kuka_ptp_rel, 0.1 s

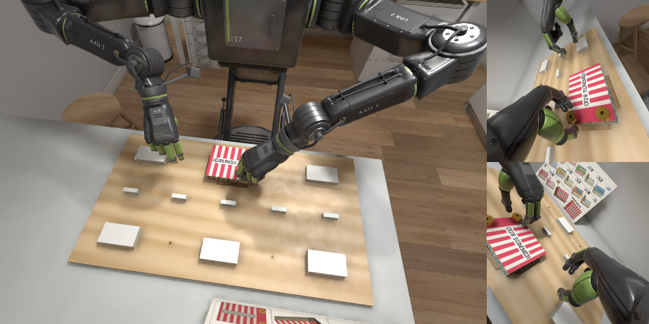R joints 99 60 -104 131 58 -60 59, 421 -164 99, -1 0 -100, 93 38 -1, 36, tips 15 21 125, 24 72 126, 6 72 125, -10 40 66, -21 39 59. L joints 102 39 -117 110 92 -32 0, 440 56 61, 0 -1 -100, -37 93 -1, 36, tips 15 -21 124, 24 -73 125, 7 -72 125, -10 -40 66, -22 -39 60. Torso joints 336. Base. Camera 777 59 636, -54 -6 -84, -14 99 2

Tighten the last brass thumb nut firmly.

R: GRIP(36.2)
L: PTP_REL {A1 0.14, A2 -0.11, A3 0.05, A4 2.03, A5 -9.20, A6 -2.12, A7 13.95}
L: GRIP(36.4)
